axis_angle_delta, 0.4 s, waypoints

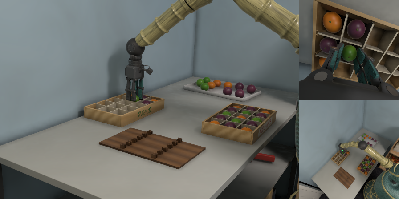R 905 -271 850, 0 -1 -100, 23 97 -1, 40. Base. Camera 255 1309 1321, 33 -90 -28, -94 -35 3

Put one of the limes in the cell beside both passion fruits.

position: 0.0 0.0 0.1; gripper: 5.4
base: 0.0 0.0 0.0
